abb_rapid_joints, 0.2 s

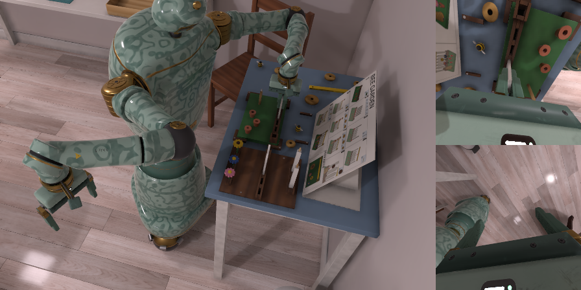R joints 115 10 70 113 27 126 9, 242 -566 227, 0 0 -100, 0 -100 0, 110. L joints 99 58 -85 128 128 -114 39, 411 233 95, 0 0 -100, -93 -36 0, 5. Torso joints 244. Base. Camera 799 -743 1038, -37 54 -76, 80 59 3
T_ROB_R: MoveAbsJ [114.7,10.2,70.1,112.6,26.9,126.0,8.8], vmax, fine, tool0;
T_ROB_R: g_MoveTo 110.0;
T_ROB_L: MoveAbsJ [99.1,58.3,-85.1,128.1,127.7,-113.8,38.6], vmax, fine, tool0;
T_ROB_L: g_MoveTo 5.2;
Set_torso [244.0];
Set_base [0.0,0.0,0.0];

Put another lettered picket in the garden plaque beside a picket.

T_ROB_L: MoveAbsJ [98.2,58.4,-85.2,128.1,126.4,-113.2,38.2], vmax, fine, tool0;
T_ROB_L: g_MoveTo 0.0;
